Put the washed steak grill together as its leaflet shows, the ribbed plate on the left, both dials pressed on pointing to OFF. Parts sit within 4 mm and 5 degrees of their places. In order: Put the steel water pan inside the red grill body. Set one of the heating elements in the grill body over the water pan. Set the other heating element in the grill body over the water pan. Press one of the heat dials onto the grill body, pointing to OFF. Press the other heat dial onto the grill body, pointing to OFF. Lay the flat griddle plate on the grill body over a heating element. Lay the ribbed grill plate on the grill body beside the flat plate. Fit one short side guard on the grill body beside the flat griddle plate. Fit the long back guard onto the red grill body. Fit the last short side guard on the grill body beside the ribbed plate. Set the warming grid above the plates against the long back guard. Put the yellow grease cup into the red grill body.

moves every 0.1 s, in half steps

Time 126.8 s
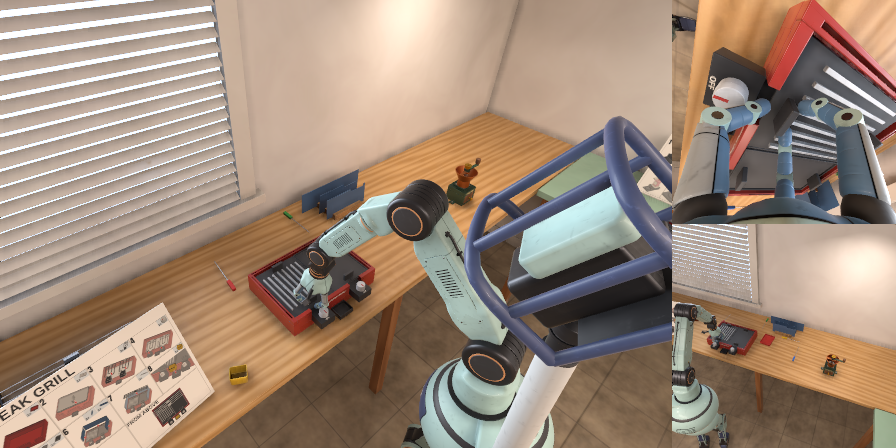C540 R490755462487598514434481573037t500473646i522515647m478514646e547629419

Rt500496501i504499501m495500501
Rt500497501
hold
Ri502500500
hold
R501498498t500499500
R501484498
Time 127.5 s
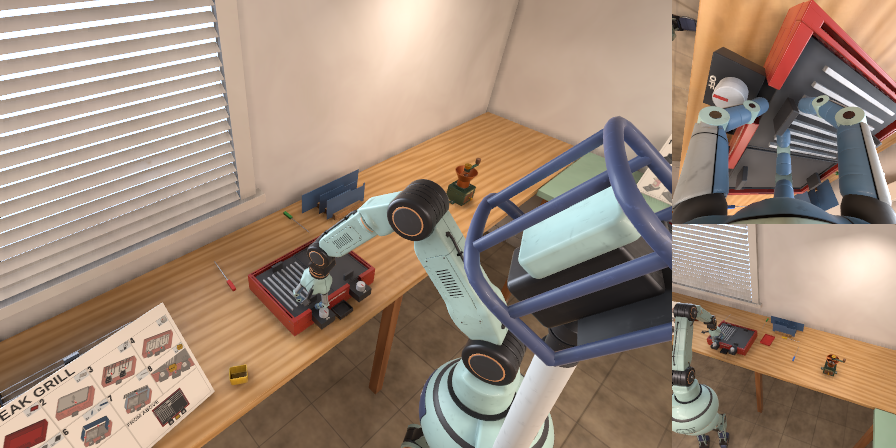C540 R491754462487598514434481573041t500471647i525513647m475514647e547629419

R503470499i500501500m498502500
R501464503501502503500t500501500m501500500
R499464513501504506500t500502500i499500500
R491466540503508514500m502499500
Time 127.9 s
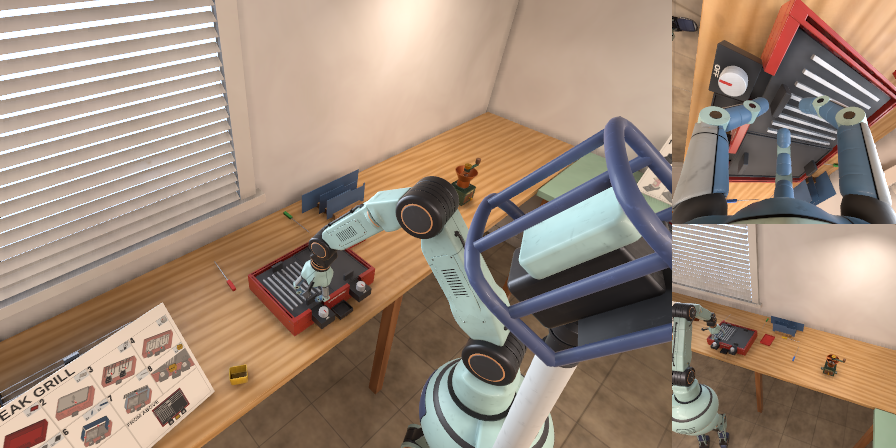C540 R490747464484598515436478574040t500472647i524514647m475514647e551625417

R487470565504512519500
R483472582503514521500
R480474587503514521500
R481478574501510517500
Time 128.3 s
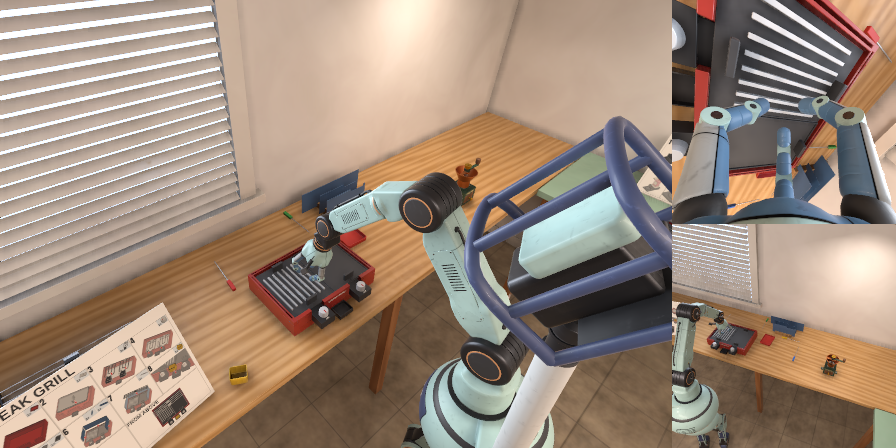C540 R486741482471594519448468579039t500472647i524514646m476514647e553626422

R487482553499506509500
R493490529500504504500
R499498509
hold
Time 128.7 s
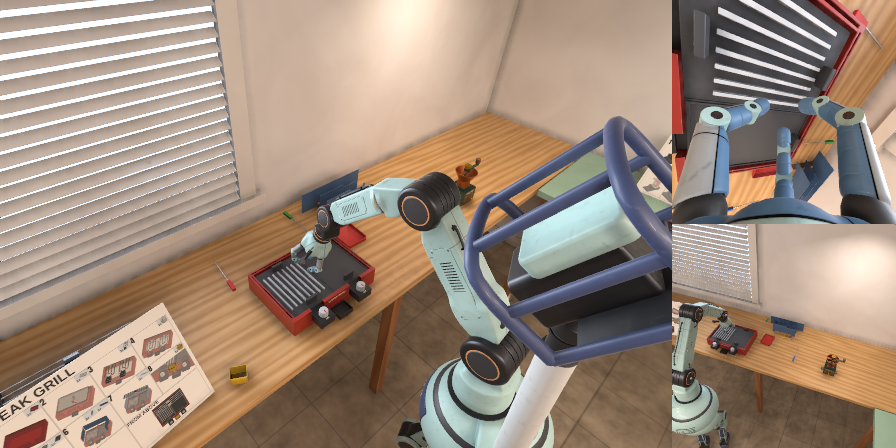C540 R485739487468593519451467581039t500472647i524514646m476514647e554628426

hold
hold
hold
B500497501
B500494502
